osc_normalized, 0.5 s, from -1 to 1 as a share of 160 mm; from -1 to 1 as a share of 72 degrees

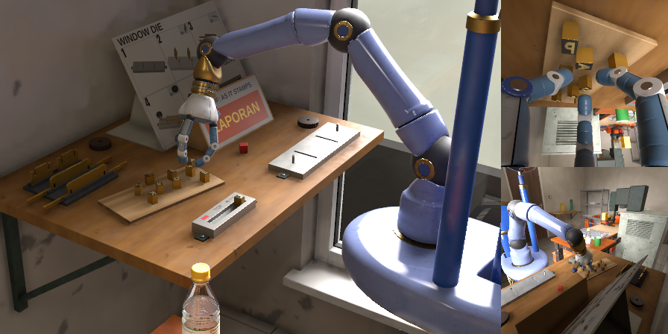R 563 235 54, -14 48 -86, -95 19 26, 30, tips 0 -24 146, 20 12 146, -19 12 147. Base. Camera -629 1480 911, 56 -69 -45, -77 -64 2

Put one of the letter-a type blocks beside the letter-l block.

[0.001, 0.005, -0.105, 0.000, 0.000, 0.000, 0.57, 0.000, 0.000, 0.000, 0.000, 0.000, 0.000, 0.000, 0.000, 0.000, 0.000, 0.000, 0.000]
